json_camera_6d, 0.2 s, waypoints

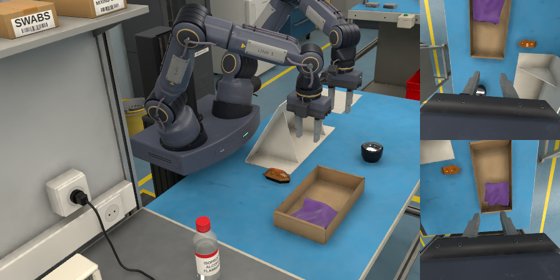R 275 -14 1240, 9 86 50, 78 25 -57, 43. L 406 -102 1381, 6 90 43, -78 -23 58, 43. Base. Camera 880, -8 -88 -47
{"right": {"position": [0.275, -0.014, 1.240], "rotation": [0.617, -0.446, 0.648, 0.782, 0.253, -0.570], "gripper": 0.043}, "left": {"position": [0.406, -0.102, 1.381], "rotation": [-0.621, 0.368, -0.692, -0.781, -0.226, 0.582], "gripper": 0.043}, "base": [0.000, 0.000, 0.000]}

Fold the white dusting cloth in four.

{"right": {"position": [0.265, -0.047, 1.262], "rotation": [0.619, -0.420, 0.663, 0.780, 0.236, -0.579], "gripper": 0.047}, "left": {"position": [0.395, -0.133, 1.403], "rotation": [-0.626, 0.398, -0.671, -0.776, -0.234, 0.586], "gripper": 0.047}, "base": [0.000, 0.000, 0.000]}
